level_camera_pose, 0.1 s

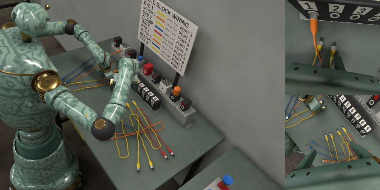R 3 865 883, -6 94 34, 99 0 17, 110. L -83 1073 1141, 21 97 12, 47 1 -88, 13. Base. Camera 1937, 8 71 70, 99 -12 0
R501716471494594534599500517110 L479768535521597512547501412013 B500500500

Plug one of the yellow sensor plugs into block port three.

L479766535520597512547501412000
